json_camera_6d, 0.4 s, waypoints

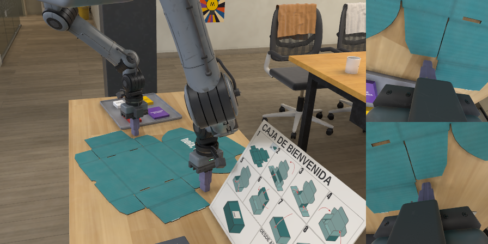R 68 199 1221, -2 91 42, 83 -22 51, 0. L -189 39 1561, -2 91 42, -83 22 -52, 0. Base. Camera 706, 2 -91 -42
{"right": {"position": [0.068, 0.199, 1.221], "rotation": [-0.558, -0.355, 0.750, 0.830, -0.222, 0.512], "gripper": 0.000}, "left": {"position": [-0.189, 0.039, 1.561], "rotation": [0.558, 0.355, -0.750, -0.829, 0.217, -0.515], "gripper": 0.000}, "base": [0.000, 0.000, 0.000]}

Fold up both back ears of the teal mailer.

{"right": {"position": [0.066, 0.208, 1.226], "rotation": [-0.558, -0.355, 0.750, 0.830, -0.222, 0.512], "gripper": 0.000}, "left": {"position": [-0.190, 0.047, 1.565], "rotation": [0.558, 0.355, -0.750, -0.829, 0.217, -0.515], "gripper": 0.000}, "base": [0.000, 0.000, 0.000]}
